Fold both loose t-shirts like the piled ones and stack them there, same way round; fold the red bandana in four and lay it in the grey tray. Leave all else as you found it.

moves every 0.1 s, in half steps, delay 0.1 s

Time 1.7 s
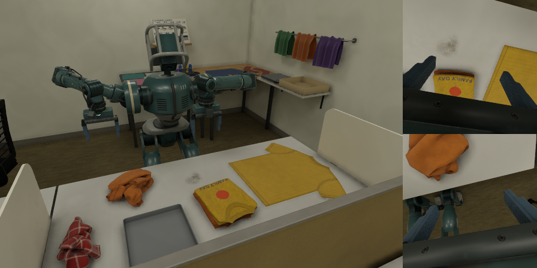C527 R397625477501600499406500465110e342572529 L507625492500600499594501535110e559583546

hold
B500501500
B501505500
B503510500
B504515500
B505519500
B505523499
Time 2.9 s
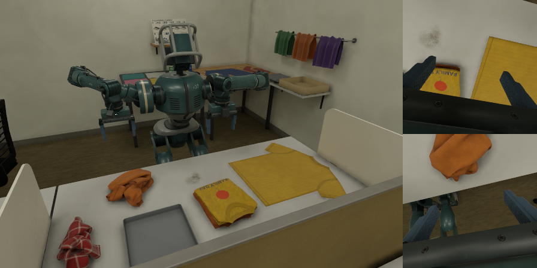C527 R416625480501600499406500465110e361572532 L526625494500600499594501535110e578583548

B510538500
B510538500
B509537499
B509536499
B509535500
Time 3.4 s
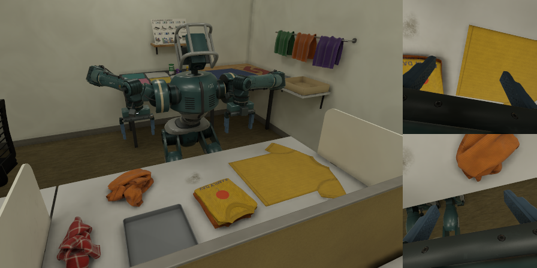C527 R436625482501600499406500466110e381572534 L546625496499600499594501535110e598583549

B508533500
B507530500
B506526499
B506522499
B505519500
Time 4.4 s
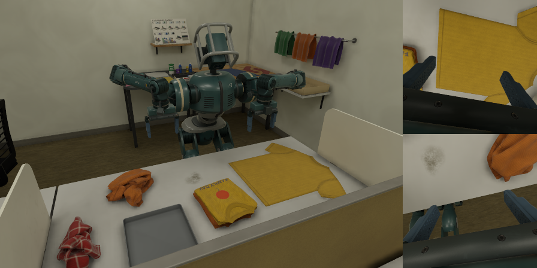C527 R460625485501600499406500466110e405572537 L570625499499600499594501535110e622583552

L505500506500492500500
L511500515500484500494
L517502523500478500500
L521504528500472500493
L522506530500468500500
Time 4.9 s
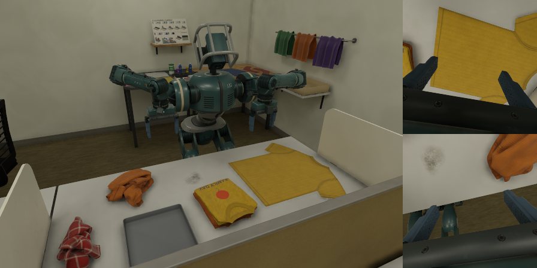C527 R460625485501600499406500466110e405572537 L572625501499600499590501544104e625583554

L522506530500468500496
L522508530500468500500
L521510528502468499496
L518510527502468499500
L518512527500468500496
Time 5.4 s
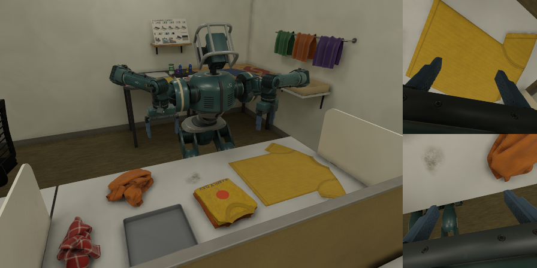C527 R460625485501600499406500466110e405572537 L578627509500600499573501568091e631583561

L521514528500468500500
L521516528500468500496
L518518527500470500500e517498528
L518518525500470500495
L518518525500468500500
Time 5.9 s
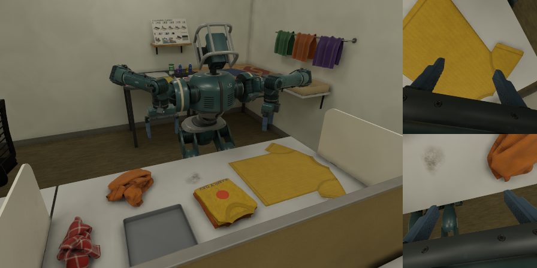C527 R460625485501600499406500466110e405572537 L583631516500600499550501587083e637584569

L518520527502468499496
L518522525502468499500
L517522523500468500496
L518524525500468500500
L518524525500470500496
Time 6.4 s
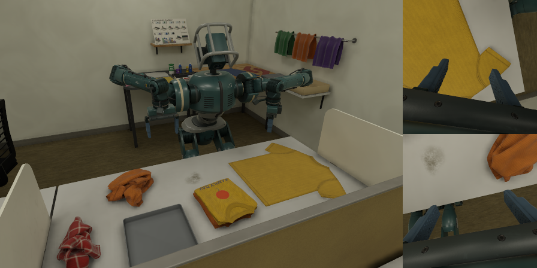C527 R460625485501600499406500466110e405572537 L588637523500600499522501598070e642586576

L515526524500468500500
L515526524500468500496
L517528523500468500500
L517528523500470500495
L516528521500468500500
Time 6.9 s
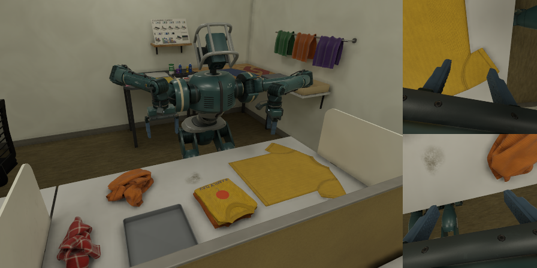C527 R460625485501600499406500466110e405572537 L592644529500600499493501600062e646590583

L514528522500468500496
L514530522502468499500e508508523
L514530522502468499496e509508525
L514530522500468500500e510514528
L514532522500470500496e510516526
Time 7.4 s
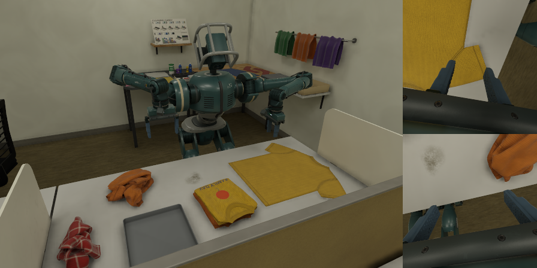C527 R460625485501600499406500466110e405572537 L596651535500600500464500593049e648593589

L514532522500470500500
L513534520500468500496
L513538520500468500500
L513542520500468500497
L511550519500468500500
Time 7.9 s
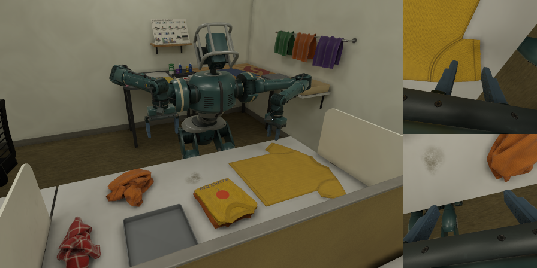C527 R460625485501600499406500466110e405572537 L600661541500600500438500579041e650598596

L510554517500470500500
L509548516500474500500
L508534512500480500500
L502518505
L501506502
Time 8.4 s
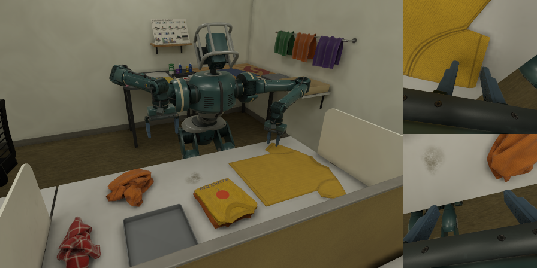C527 R460625485501600499406500466110e405572537 L603673545500600500420500560038e652603601

hold
L500500500
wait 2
R496504500501500497500
R489508500502500495500
R486512502503498492500e483522510
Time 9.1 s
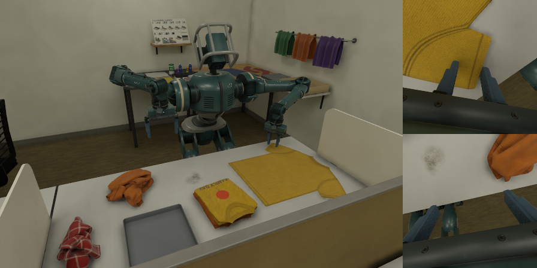C527 R460626485502600500406502466110e405573537 L603674545500600500420500560038e652604601

R486516502501498488500e480528513
R486522504502496486500e477538512
R489530505503494483500e474550511
R494536505504492481500e476560506
R500540504505490478500e477568503
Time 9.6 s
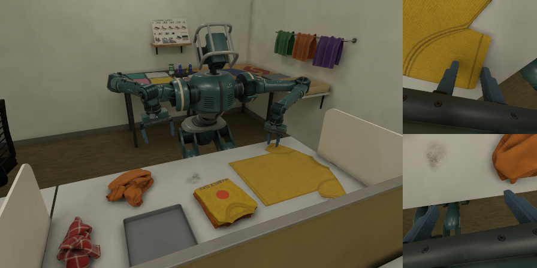C527 R456632486515599503408514463110e399582540 L603674545500600500420500560038e652604601

R511544504505486478500e480574500
R524550505505482476500e489582490
R539552504504478474500e496586480
R555550502504476474500e505590472
R571550501502472475500e519590459
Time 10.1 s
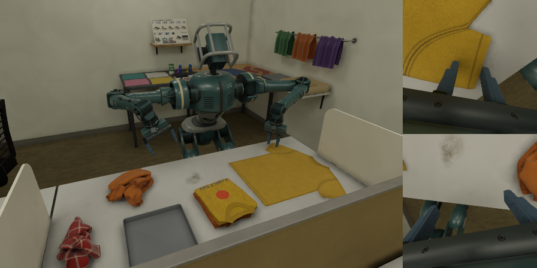C527 R462644487535593511421536450110e395603539 L603674545500600500420500560038e652604601

R586546501501468478500e532584449
R599538502500464480500e543574439
R610530506497462484500e557562431
R616526510494458487500e568550426
R621516516491456491500e578536424
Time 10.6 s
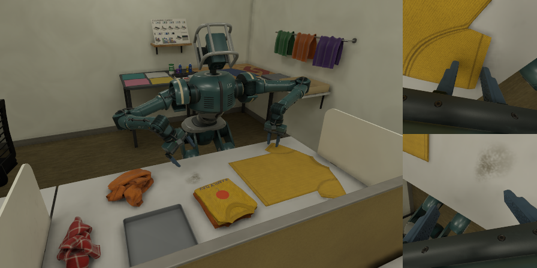C527 R487655488546585525449548429110e405624524 L603674545500600500420500560038e652604601

R618510520487454495500e584516423
R612506527482452499500e588502428
R605502530479452503500e593488433
R594498530479454507500e595474438
R583498529478454510500e594462445
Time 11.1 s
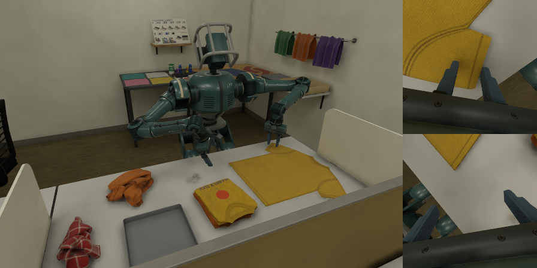C527 R515657493536588531482539410110e428628504 L603674545500600500420500560038e652603601

R571500527474458511500e585452456
R559500524473462512500e579444465
R548500520473464514500e574448474
R539502513476468515500e566450482
R530502509478474514500e561454488
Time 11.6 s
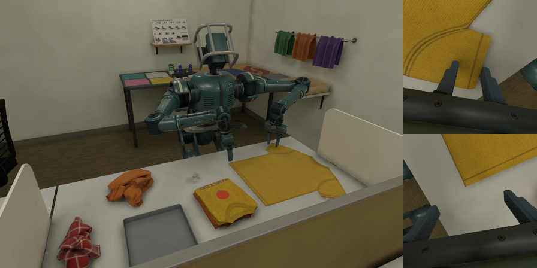C527 R535657501513598517519515403110e451615492 L603674545500600500420500560038e652604601

R523500503479478512500e550456493 Le500496500
R516500502481482511500e540458497
R511502500484486509500e528470499
R508498499490490507500e524480500
R504498498495494502500e513490501
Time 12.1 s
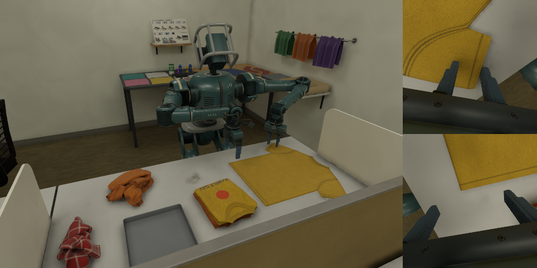C527 R540657501501600502535501406110e464605491 L603674545500600500420500560038e651603601

R501502502498498501500
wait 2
R500500500
R500500500500500500487
R500510500
R502522499500500500464
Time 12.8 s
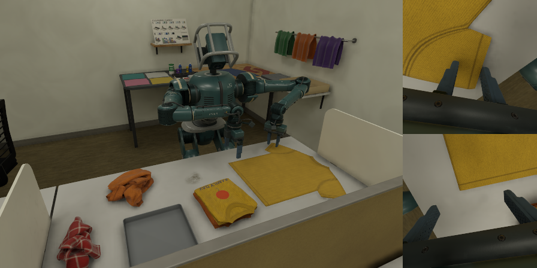C527 R540657502500600500536500407108e466603491 L603674545500600500420500560038e652603601

R503536501
R504542500500500500460
R503548503500500500468
R503548501500500500463
R503540501
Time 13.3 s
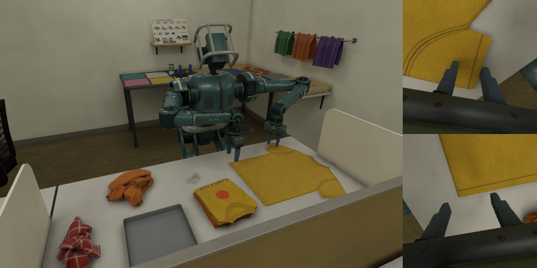C527 R541665502500600500536500407068e467608491 L603674545500600500420500560038e652603601

R503530501e504508500
R503518501
hold
hold
hold
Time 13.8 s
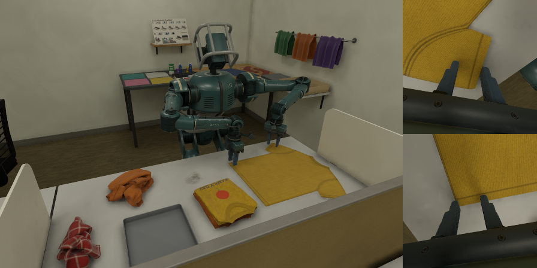C527 R542674502500600500536500407035e468611491 L603674545500600500420500560038e652603601

R500500500 L502502499
R500504500 L503504497
R503506501 L505506496
R503508501 L504508498
R503508501 L504508498
R501508502 L504508498
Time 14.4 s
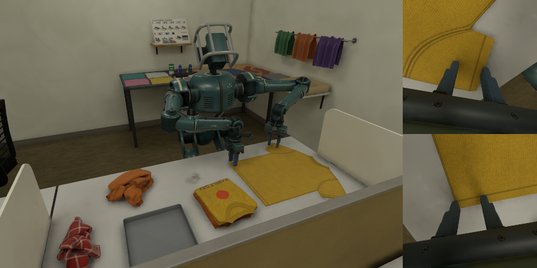C527 R542675502500600500536500407035e468612491 L604675545500600500420500560038e652604600

R500508500 L502508499
R500508500 L500510500
R500508500 L500510500
R500508500 L500508500
R500510500 L500508500500500500497
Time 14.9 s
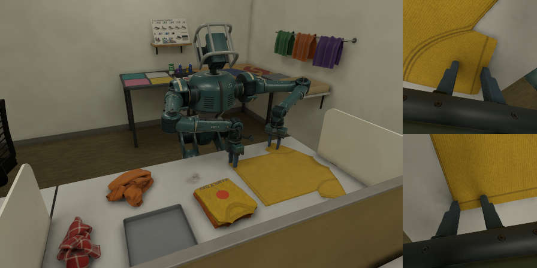C527 R542677502500600500536500407035e468613491 L604678545500600500420500560038e652604600

R500500500 L500500500
hold
hold
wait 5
R500502500 L500502500
R500504500 L500504500
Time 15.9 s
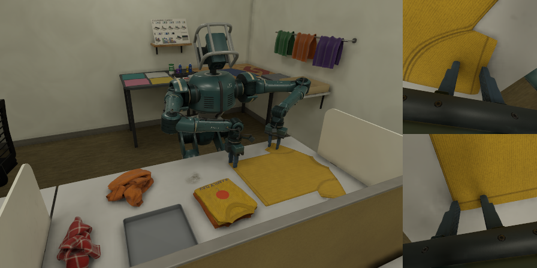C527 R542677502500600500536500407035e468613491 L604678545500600500420500560035e652604600

R500506500
R502508499 L500504500
L500506500
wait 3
R500506500
R500506500500500500496 L500506500500500500496
L502506499
R501506497502500499490 L504504498500500500492
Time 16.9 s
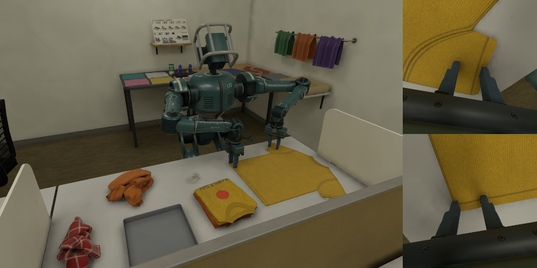C527 R542678502500600499536500407035e469613491 L604678545500600500420500560033e652605600

R501506497503500501495
R501506497501500502497 L503506497500498500497
R502506495 L505506496
R502506495500500500493 L505506496500500500496
R500506496 L505506498
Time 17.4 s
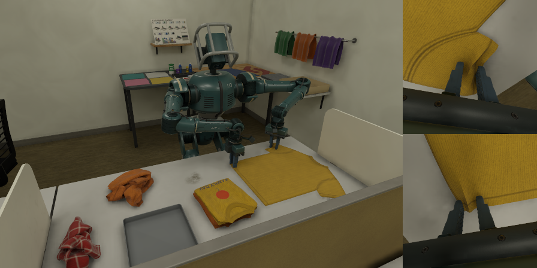C527 R543678501500600500536500407022e469613491 L605678544500600500419500559023e652605600

R500506496502500499497 L505504498502500499496
R502506495 L505506498
R502506495501500502495 L505506496500500500496
hold
R501506497500500500497 L505506498500500500497
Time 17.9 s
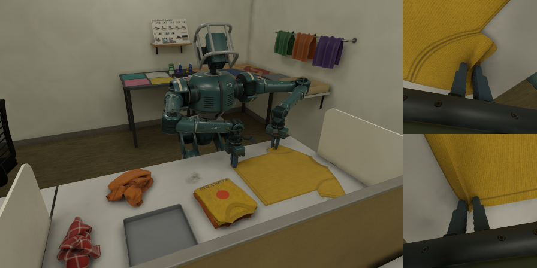C527 R543678500500600500536500407011e469614491 L606678543500600500420500560012e652605600

R502506495 L505506498
R502506495500500500497 L505506498500500500497
R502506495 L505506498
L505506498
R502506495 L505506496
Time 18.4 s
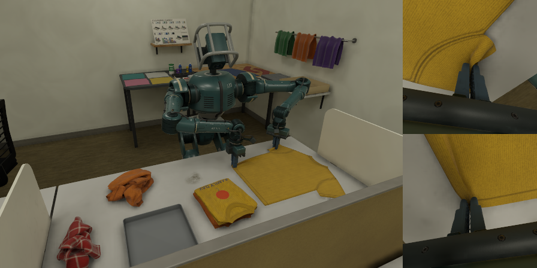C527 R543678499500600500536500407004e469614491 L606678543500600500420500560004e652605600

R502506495 L505506496
L504506498502500499490
L504506498
hold
hold
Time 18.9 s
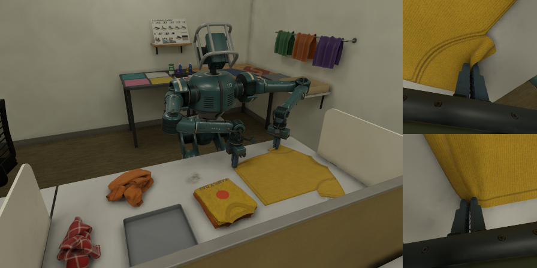C527 R544678499500600500536500407004e469614491 L607678542500600500420500560003e652605600

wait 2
R501502497503500501500 L502496499500504500500
R501498497 L504484498503508501500
R501492497505500502500 L502470495504512500500
R501486497505500502500 L503462492505516502500
R503484497505500502500 L503460488505518502500
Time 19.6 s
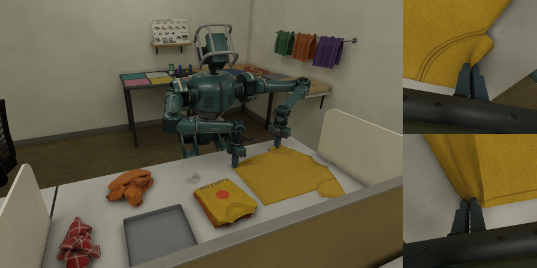C527 R544677498499600502536502407004e470613491 L607674542499600502423498564003e651604600

R503484497505500502500 L507460486505516502500
R502484495505500502500 L507462482503516503500
R503486492505500502500 L508464479504518505500
R503486492505500502500 L510466474506518504500
R502488490503500503500 L511470471505516502500
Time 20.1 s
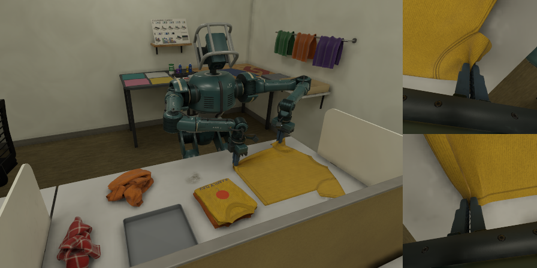C527 R544673497498600507536507407004e471612491 L609664538497600506434494575003e651600597

R504488489503502503500 L511472471503516503500
R504488489505502502500 L512474468504518505500
R504490489505500502500 L515478465504518505500
R505492487505500502500 L514480463503516503500e490486467
R505494487505500502500 L514484463503516503500e489486465
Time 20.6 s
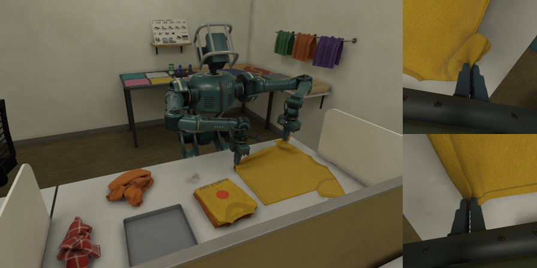C527 R545670494495599511535512407004e473611491 L612656529495599511447488584003e649598590

R505494487505500502500 L515486460503518503500e488492464
R505496487505500502500 L515492460504518505500e487498462
R505498487505500502500 L517496460504516505500e486496463
R505498487 L516498458504516505500
R505500487505500502500 L516502458504516505500
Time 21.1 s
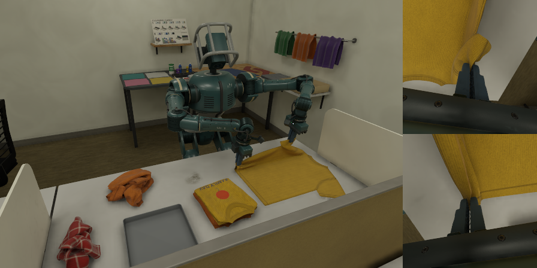C527 R547668491494598516535517408004e476611491 L616653519494599516461483591003e646595580

R505500487505500502500 L515504460502516505500
R505504487505500502500 L516510462502516505500
R506504489505500502500 L516512462503518503500
R506504489505500502500 L516516462504518505500
R504506489 L514518463502516505500
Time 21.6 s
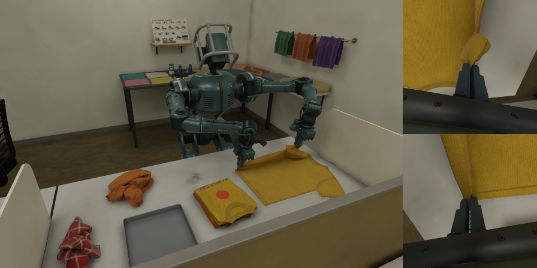C527 R548669488492598520535522409004e479612492 L620654509492598520475478594003e641597570

R504508489505500502500 L513522466502516505500
R504508489505500502500 L510524469502516505500
R504510489505500502500 L511528471502516505500
R503510492505500502500 L511530475502516505500
R503512492505500502500 L510532478502518505500
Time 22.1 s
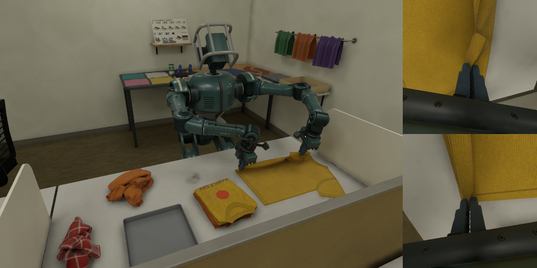C527 R549671485490596525535527410004e483613492 L624661499490596525492474596003e635601560

R501512493503500503500 L506534480502518505500
R502512495503500503500 L505536482503516507500
R503512497505500502500 L505536487503516507500
R501514497505500502500 L505536491503516507500
R499512498504500500500 L502532495502514505500
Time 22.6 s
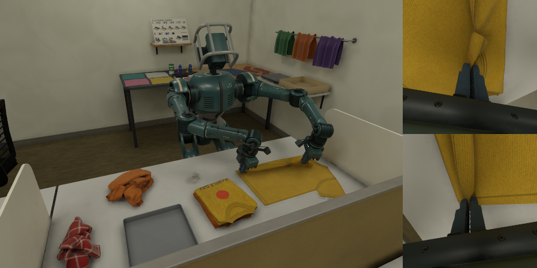C527 R550674483488595530534532412004e486615493 L626670494488595530509471595003e629607552

R500508500503500501500 L501524497502510504500
R500504500 L500514500
hold
hold
hold
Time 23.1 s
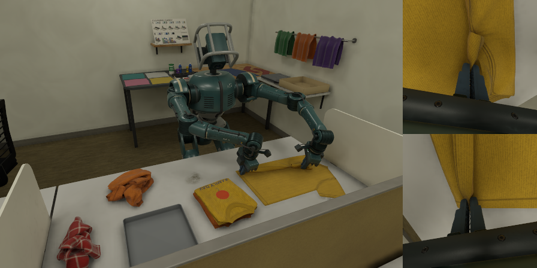C527 R550676483488594532534534412004e487617494 L626675494488594532516470594003e626611550

L499500503
L497498508
L496498511
R500500500500500500510 L496498511501500502510
R501500497500500500505 L497498508501500502506
R502498495500500500510 L497496508500500500514
